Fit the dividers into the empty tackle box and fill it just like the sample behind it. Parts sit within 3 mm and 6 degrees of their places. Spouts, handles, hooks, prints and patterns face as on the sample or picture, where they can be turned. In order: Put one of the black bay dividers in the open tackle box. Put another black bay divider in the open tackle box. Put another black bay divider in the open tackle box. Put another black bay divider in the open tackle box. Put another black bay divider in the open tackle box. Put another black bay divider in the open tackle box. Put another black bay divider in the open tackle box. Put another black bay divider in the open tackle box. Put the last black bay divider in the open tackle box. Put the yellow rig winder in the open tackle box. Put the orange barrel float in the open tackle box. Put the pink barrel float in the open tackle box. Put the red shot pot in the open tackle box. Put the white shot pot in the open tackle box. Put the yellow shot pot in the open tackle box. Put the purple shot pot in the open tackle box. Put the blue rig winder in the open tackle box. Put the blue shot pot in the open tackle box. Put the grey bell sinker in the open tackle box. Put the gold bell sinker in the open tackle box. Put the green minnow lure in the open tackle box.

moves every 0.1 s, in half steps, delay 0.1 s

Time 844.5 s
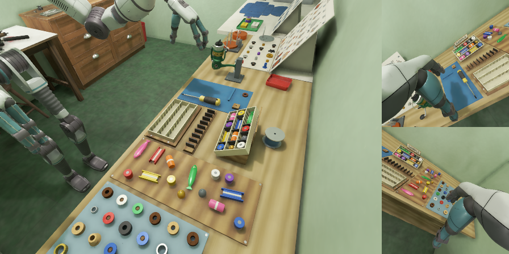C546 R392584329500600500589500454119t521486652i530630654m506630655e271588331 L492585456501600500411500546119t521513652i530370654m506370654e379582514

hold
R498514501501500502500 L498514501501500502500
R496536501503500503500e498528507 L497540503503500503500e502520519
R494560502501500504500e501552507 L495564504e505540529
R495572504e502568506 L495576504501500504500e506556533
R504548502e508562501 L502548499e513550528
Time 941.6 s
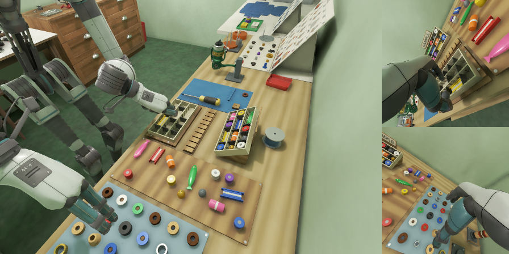C546 R437602291500600500589500455119t521486652i530630654m506630655e318608309 L468633398521586545406506534021t524471633i525413635m508446592e401629485

L515490389466454499500e474502357
L516494381463450498500m500500501e494492363
L514498379460448498500e538480386
L514498382460448498500e572472410
L515502389466452499500e572468423
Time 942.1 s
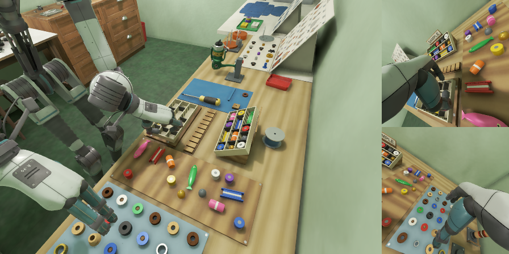C546 R437602291500600500589500455119t521486652i530630654m506630655e318608309 L471632364506598519402509483019t524470633i525414635m508446593e405626448

L512508402469460499500e547472430
L507516431477470500500e527482456
L502520460484480500500e516492482
L502514486492490499500e509496498
Le502500503
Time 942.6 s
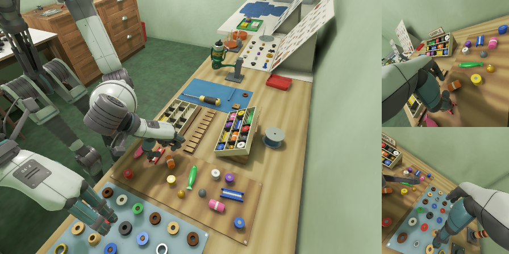C546 R437602291500600500589500455119t521486652i530630654m506630655e318608309 L473635348504600503409505459019t524470633i525414635m508446593e412622438

hold
hold
L510504480e521490491
L522510463498500501500e542480482
L525518460e550478483
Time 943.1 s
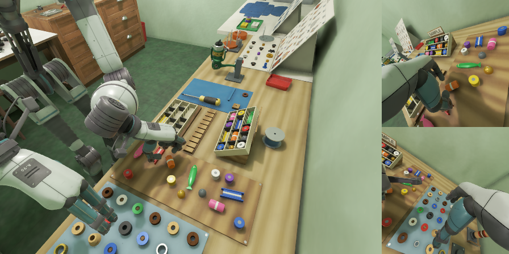C546 R437602291500600500589500455119t521486652i530630654m506630655e318608309 L474636345504600502409505459019t524470633i525414635m508446593e414621437

L518528471e545484495
L509532485e539488508
L503530495e532492515
L500520500e518496514
hold
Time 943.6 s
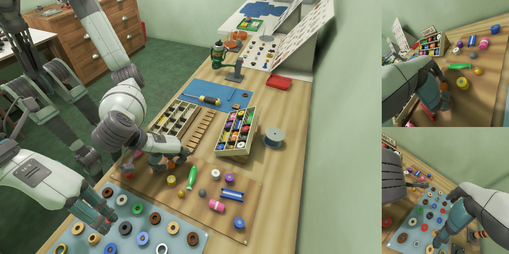C546 R437602291500600500589500455119t521486652i530630654m506630655e318608309 L478643340504600502409504458019t524470633i525414635m508446593e425617436

L500500500
hold
Lt500499500i500502500
Lt500495500i501505500
Li501505500
Li501505500
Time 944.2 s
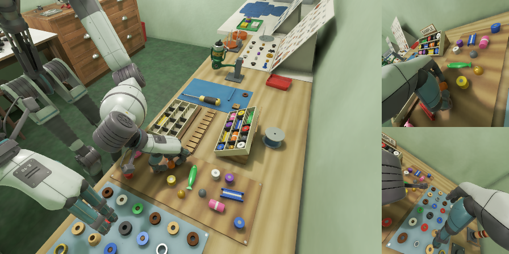C546 R437602291500600500589500455119t521486652i530630654m506630655e318608309 L478644340504600501409504458014t524466633i526418635m508446593e426617437

Li500505500
Lt500499500i500505500
Lt500498500i500505500
Lt500497500i501505500
Lt500500499i500501499
Lt501499498i501503498m500500498
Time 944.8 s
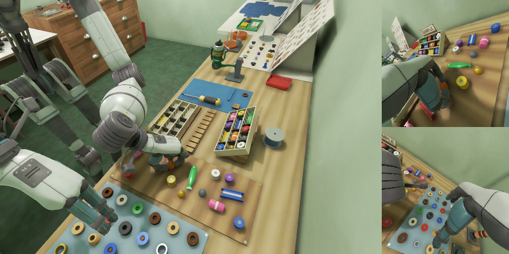C546 R437602291500600500589500455119t521486652i530630654m506630655e318608309 L478644340504600501409504458009t524464634i526424636m508446593e426617437

Lt501496498i501504497m500501496
hold
L500496500t500495499i501505498m500500496
L500476500m500500496
L500454500t500495498m500500496e485502484
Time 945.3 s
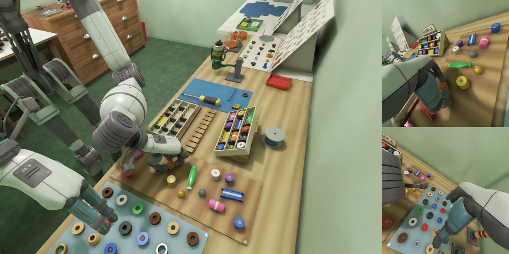C546 R437602291500600500589500455119t521486652i530630654m506630655e318608309 L478644340504600501409504458008t525464633i527424635m508447589e426617437

L500438503497502500500t500494498i500505498m500500496e461508477
L497438512494506499500m501500496e455514492
L495454542483518498500e477526559
L494478573472532497500i501506498m500500496e489538628
L491498599462542497500e482544684
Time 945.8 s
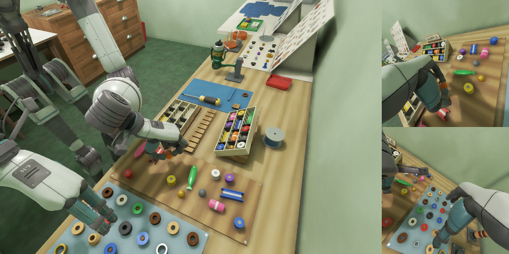C546 R437602291500600501589500455119t521486652i530630654m506630655e318608309 L477630343504600495407502464007t524463633i527425635m509447582e420619438

L488500608456548499500e470532714
L487504610455548497500m500498499e467512730
L488502604455546497500e472488733
L488506601458544498500e478464728
L489508600460542498500e482438720
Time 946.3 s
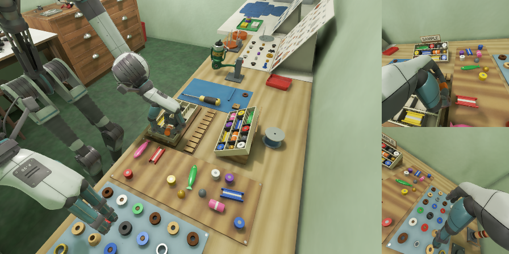C546 R437602291500600501589500455119t521486652i530630654m506630655e318609309 L473629370496590457400499508008t524463633i527425635m509445579e413623502

L491510583464536500500e491430683
L495512555473528501500e503436630
L498514527481516502500e507460573
L502508509e505480532
Le500494510
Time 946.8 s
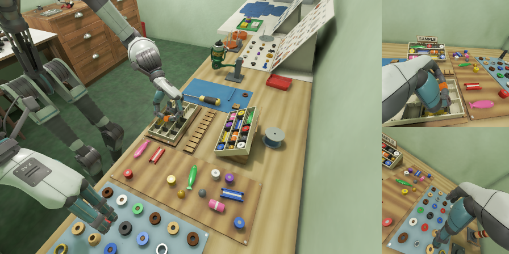C546 R437602291500600500589500455119t521486652i530630654m506630655e318608309 L471631384484579440405504531008t524463633i527425635m509445579e412611530

hold
L498502501500502500500
hold
L501500502500500500500
L501506504
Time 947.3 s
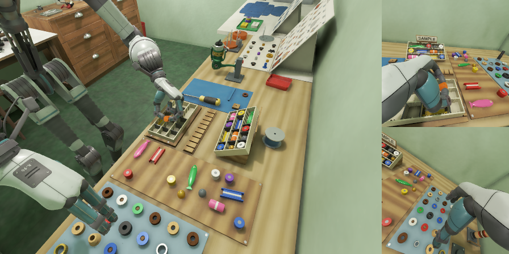C546 R437602291500600500589500455119t521486652i530630654m506630655e318608309 L471631384483578440406504532008t524463633i527425635m509445579e413610532

L499512506
L499520506
L500524503
L498526501
L500522500
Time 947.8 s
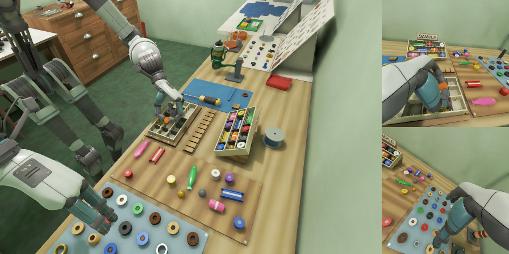C546 R437602291500600500589500455119t521486652i530630654m506630655e318608309 L471635385483578440405504532008t524463633i527425635m509445579e411610532

L500514500
hold
hold
Lt502495498i501505498m500500499
Lt501497499i501502499
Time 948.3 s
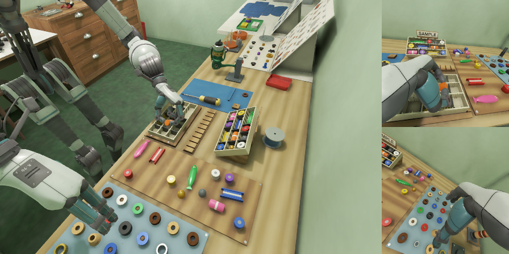C546 R437602291500600500589500455119t521486652i530630654m506630655e318608309 L471638385483578439405504532008t524463633i527425635m509445579e410610532

Lt499500500i500501500m500500501
Lt499501500i500499500m500500501
hold
Lt500501500i500499500
Lt500502500i499498500
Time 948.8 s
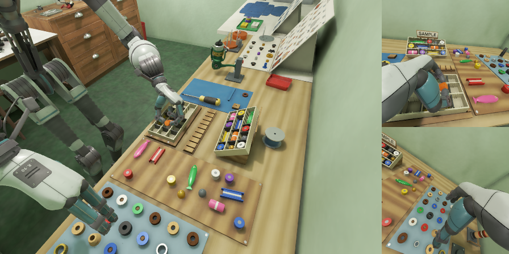C546 R437602291500600500589500455119t521486652i530630654m506630655e318608309 L471638385483578439405504532010t524464633i527423636m509445580e410610532

Lt500506500i499494499m500500501
Lt501508501i499491499m500501506
Lt500504500m500500507
Lt501500500m500500507
L502488496502502499500m500500507
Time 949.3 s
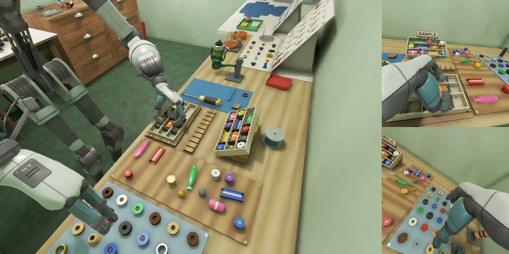C546 R437602291500600500589500455119t521486652i530630654m506630655e318608309 L471638385483578439405504532021t524472634i525414635m509445585e410610532

L505468491502506496500t500499500m500501506
L521462466504518492500e552500472
L541474432507534487500m500500502e571514432
L554488410511546481500e584518403
L556494403511548479500e605498407
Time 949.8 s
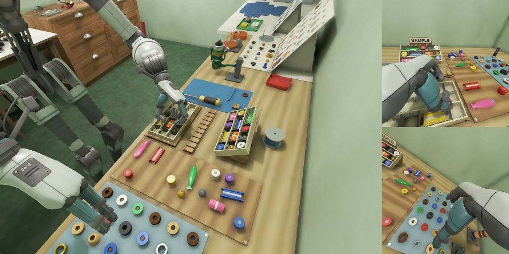C546 R437602291500600500589500455119t521486652i530630654m506630655e318608309 L476632376479581446413509548020t524470633i525414635m509446592e424612520

L554494404508548478500e624472418
L553494405508548478500e629458419
L554496404510548480500e622452409
L556498400510550477500e615448394
L561496393511554476500e606442379
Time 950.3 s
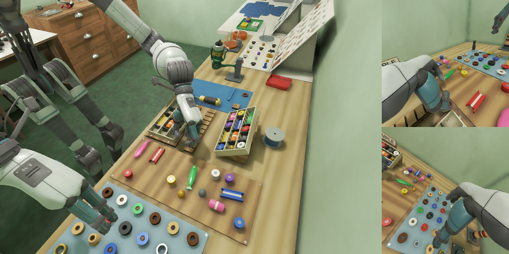C546 R437602291500600500589500455119t521486652i530630654m506630655e318608309 L490632352476590464444517581020t524470633i525414635m509446593e455602496

L562498388511556476500
L562496385510558474500
L561498386512558473500
L561496383512558473500
L558500389512554473500
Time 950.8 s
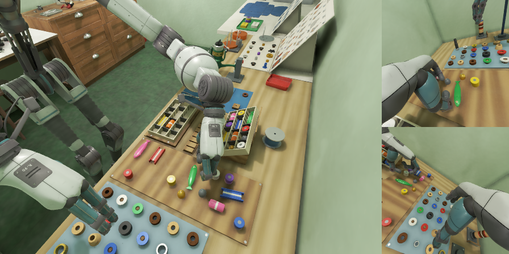C546 R437602291499600500589501455119t521486652i530630654m506630655e318608309 L505632327483597483490515598020t524470633i525414635m509446593e472589466

L552506398510548477500
L541512422508538481500
L527518451506526485500
L516522478504516489500
hold
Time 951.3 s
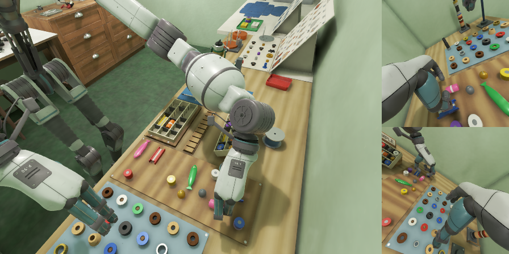C546 R437602291500600500589501455119t521486652i530630654m506630655e318608309 L518634304496600496530506595020t524470633i525414635m509446593e474570425

hold
hold
hold
L481504508
L462510517500502500500
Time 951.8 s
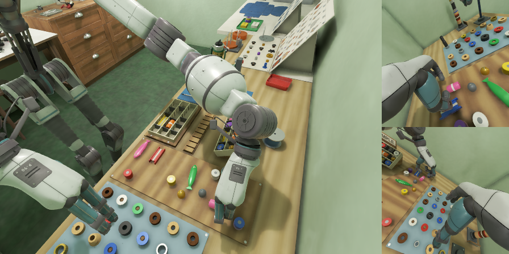C546 R437602291500600500589500455119t521486652i530630654m506630655e318608309 L519635303498600496533504594020t524470633i525414635m509446593e474570424

L459522519
L471526512499502498500
L484534505
L494534502
L499522498
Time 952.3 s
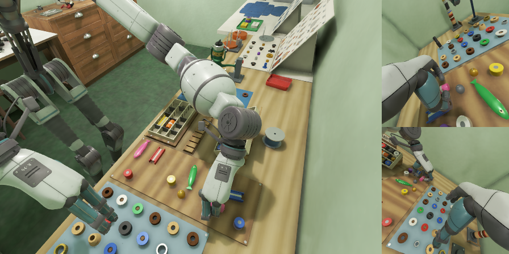C546 R437602291500600500589500455119t521486652i530630654m506630655e318608309 L511641307499600496534504594020t524470633i525414635m509446593e472576430

L502508499
hold
hold
Lt500498500i500501501
Lt500495500i500504501
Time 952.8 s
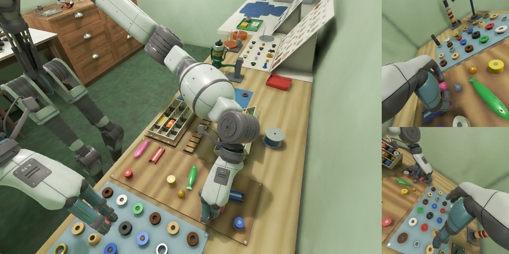C546 R437602291500600500589500455119t521486652i530630654m506630655e318608309 L511643306499600496535504594020t524470634i525414635m509446593e471577429

Li500505500
Li501505500
Lt500498500i501505500
Li501505500
Lt500498500i500505500
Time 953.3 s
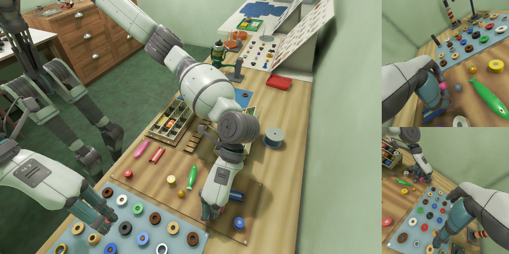C546 R437602291500600500589500455119t521486652i530630654m506630655e318608309 L511643306499600496535504594011t524465634i526421636m509446593e471577429

Lt500497500i500505500
Lt500499500i500501500
Lt500500499i500502499
Lt501498498i501503498m500500497
Lt501496497i501505497m500501496
L500496500
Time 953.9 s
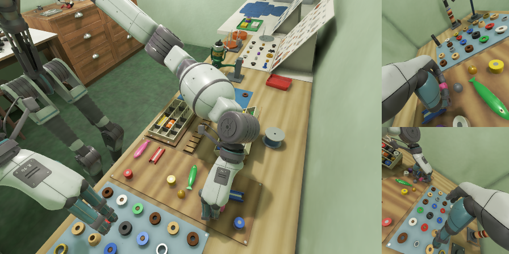C546 R437602291500600500589500455119t521486652i530630654m506630655e318608309 L511644306499600496535504594008t524464633i527424635m509446591e471577429

L500476500t500494498i501506498m500500496
L500452503t500495499m500500496e518484516
L497434510500496503500m500500496
L492434522499488506500m500500496
L482456555496478511500
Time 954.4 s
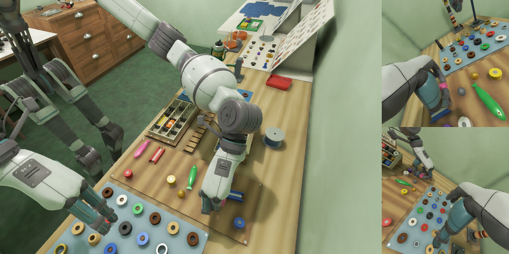C546 R437602291500600501589500455119t521486652i530630654m506630655e318608309 L510632308498600496531505595007t525463633i527425635m509446584e476575435

L471480589492468516500m500500496
L465498611490460520500
L463500615490456520500m500499497
L461502615489456521500e470548659
L459504613490456523500
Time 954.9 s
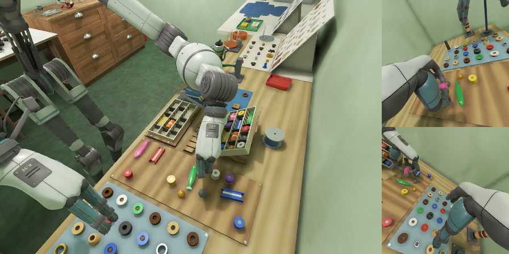C546 R437602291500600501589500455119t521486652i530630654m506630655e318608309 L501629334486598485495515599008t525463633i527425635m509445580e472589473

L461504615490456523500
L461504615492456522500
L462504616492456522500
L465504617490456520500
L466506618490456520500
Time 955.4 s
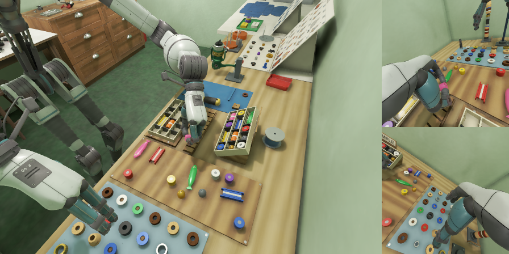C546 R437602291500600501589500455119t521486652i530630654m506630655e317608309 L491628360478593471458518589008t525463633i527425635m509445579e461595503

L467506617492456522500
L469506616492456522500
L471506615490456520500e411484616
L472506616490456520500e428452622
L470506617492456519500e445426624
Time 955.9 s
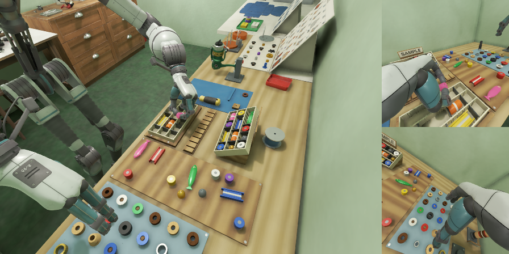C546 R437602291500600501589500455119t521486652i530630654m506630655e317608309 L483629389477585453425514564008t525463633i527425635m509445579e438595536

L472506616492460519500e455408617
L470510610492464516500e459406603
L477510584493470513500e454438571
L485518555496476511500
L494514528498486507500
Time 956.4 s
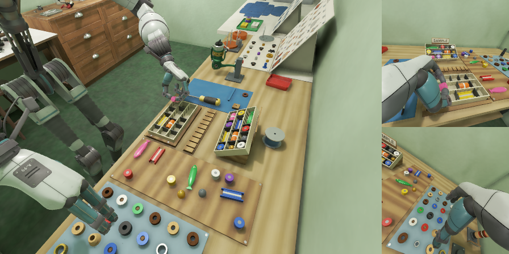C546 R437602291500600501589500455119t521486652i530630654m506630655e318609309 L476630414482578440407506536008t525463633i527425635m509445579e425575563

hold
hold
hold
L502508499503500500500
L502516496
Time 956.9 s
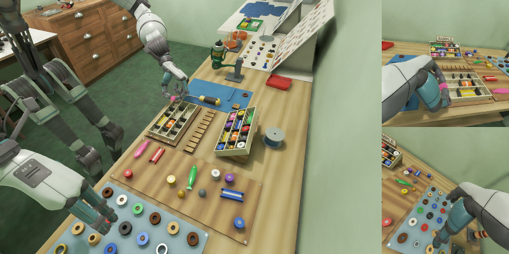C546 R437602291500600500589500455119t521486652i530630654m506630655e318609309 L476632416483578440405504532008t525463633i527425635m509445579e420576565

L500520497
L499524498
L500524500
L500522500
L500512500
